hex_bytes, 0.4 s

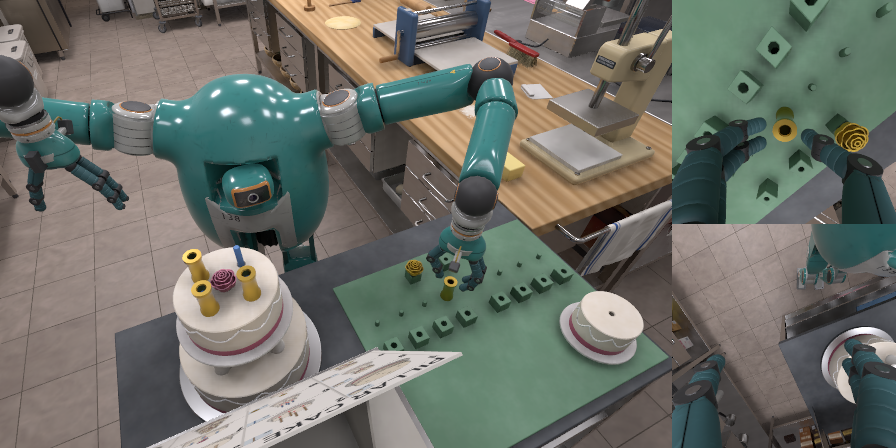R -490 489 558, 0 100 0, 100 0 8, 126, tips 0 -75 146, 12 74 147, -12 74 147. L 237 709 536, 1 100 0, -88 0 47, 37, tips 0 27 145, 12 -27 146, -12 -27 146. Base. Camera 786, -2 71 71, 100 2 0

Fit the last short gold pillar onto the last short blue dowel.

80080080080080080000080080080080080080080080080080880590B800800800CFB8007BB7FF8008337FF8008337FF800800800
